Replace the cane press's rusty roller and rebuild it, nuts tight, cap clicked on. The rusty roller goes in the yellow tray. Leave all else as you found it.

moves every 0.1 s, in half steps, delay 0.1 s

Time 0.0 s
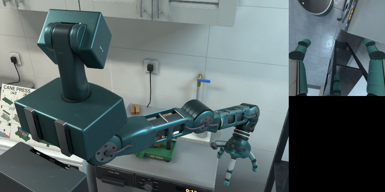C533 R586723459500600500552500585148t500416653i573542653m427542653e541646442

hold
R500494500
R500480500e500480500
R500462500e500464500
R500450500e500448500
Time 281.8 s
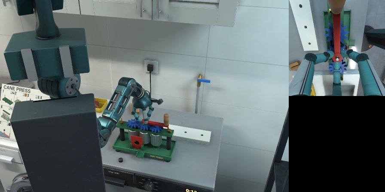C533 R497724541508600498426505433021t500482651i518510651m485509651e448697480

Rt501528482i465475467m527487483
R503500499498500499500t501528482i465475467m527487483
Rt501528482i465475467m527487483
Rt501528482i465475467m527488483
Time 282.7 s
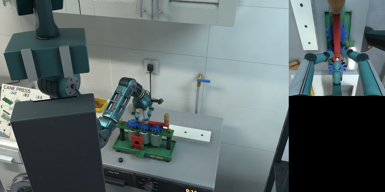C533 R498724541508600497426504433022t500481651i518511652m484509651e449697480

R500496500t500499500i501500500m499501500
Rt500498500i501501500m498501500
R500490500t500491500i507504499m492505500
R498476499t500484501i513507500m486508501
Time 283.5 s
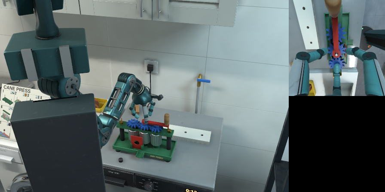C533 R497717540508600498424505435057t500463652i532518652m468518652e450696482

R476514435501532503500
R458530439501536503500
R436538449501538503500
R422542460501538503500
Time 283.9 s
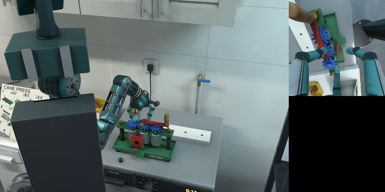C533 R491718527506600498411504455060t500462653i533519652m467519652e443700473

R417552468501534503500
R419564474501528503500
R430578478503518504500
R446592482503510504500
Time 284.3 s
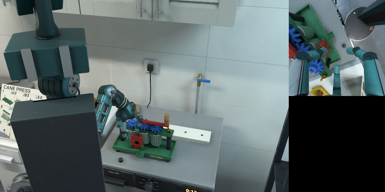C533 R476728521504600498403503475060t500462653i533519652m467519652e436702464

R464602487502504505500
R480606491502500505500
R490596497503496504500
R498570499
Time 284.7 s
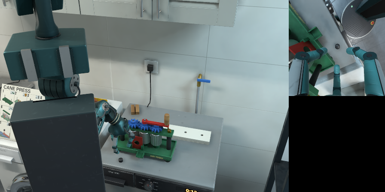C533 R468750518501600499402501479060t500462653i533519652m467519652e431703452

R500540500
R500516500
hold
hold
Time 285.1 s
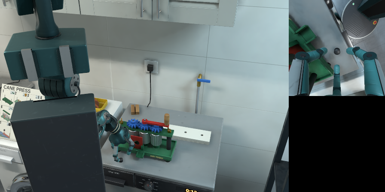C533 R467758518500600500403500478060t500462653i533519652m467519652e431703451

hold
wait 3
R499518502t500505500i496498500m504498500
R498536504t500511500i491495500m509495500
R499542502t500512500i490494500m510494500
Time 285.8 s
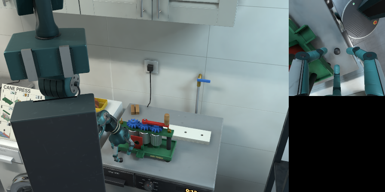C533 R467760518500600500403500478056t500464653i531518652m468518652e431703451

R499536502t500512500i490494500m510494500
R500522500t500512500i490494500m510494500
Rt500512500i490494500m510494500
R498500499t500511500i489494500m510494500
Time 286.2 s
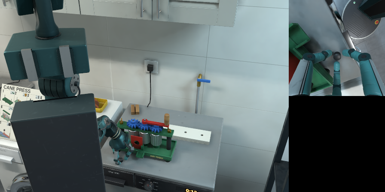C533 R467766518500600499403500478031t500478653i521512653m479512652e431703452

Rt500506500i495497500m506497500
Rt500506497i493496496m507496496
Rt500517489i479488485m521488485
Rt500526482i468481474m532482474
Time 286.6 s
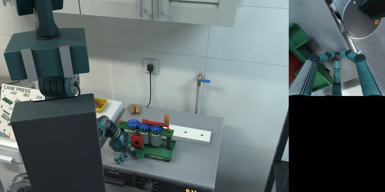C533 R467766518501600500403501478018t500485654i516509654m484509653e431703451

Rt500528481i465480471m534480472
Ri465480470m535480471
Rt500527482i464480470
R500496500
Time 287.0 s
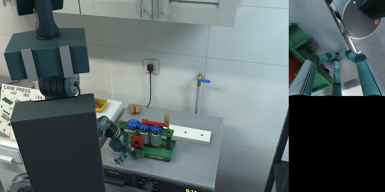C533 R467766518501600500403500478015t500487651i515508652m485508651e431703451

R500482500
R502464501
R502436501
R504412502
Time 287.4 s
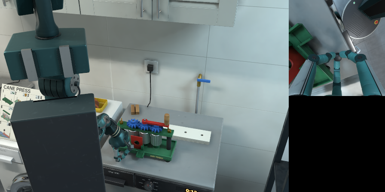C533 R467761518501600500403501478015t500487651i515508652m485508651e431703451

R511396504
R524392506
R541396513
R554404518
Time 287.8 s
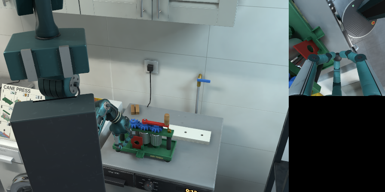C533 R470740519501600500403501478015t500487651i515508652m485508651e432703455

R570418522
R581428526
R587434534
R583438541
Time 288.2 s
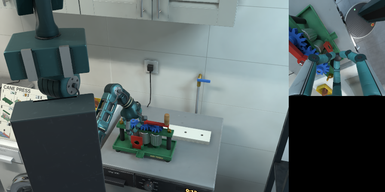C533 R485724524500600500403500478015t500487651i515508652m485508651e440701469

R567442557
R547452569
R526472564i464480469m536481470
R511496547
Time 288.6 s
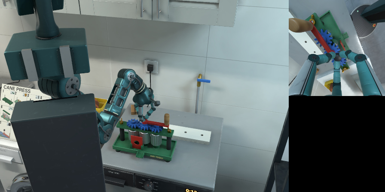C533 R498713537500600499403500478015t500487651i515508652m485508651e453693487

R501504523i464480469m536481470
R498502508501500498500i464480470m536481471
Ri464481470m536481471
Ri464481469m536481470
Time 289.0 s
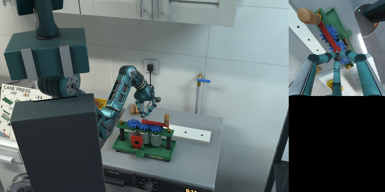C533 R498713541501600499403501478015t500487651i515508652m485508651e453692489

Ri464481469m536481470
Ri464481469m536481470
Rt500526483i464481470m536481471
Ri464481470m536481471
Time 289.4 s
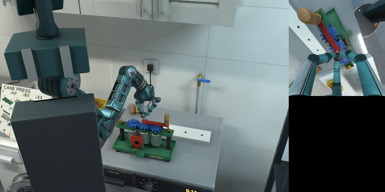C533 R498713541501600500403501478015t500487651i514508652m485508651e453692489

Ri464481470m536481470
Ri464481470m536481470
R500502500i464481470m536481470
R500508500i464481470m536481470
R501516498i463481470m536481470
R501518498i463481470m536481470
R501518498i463481470m536481470
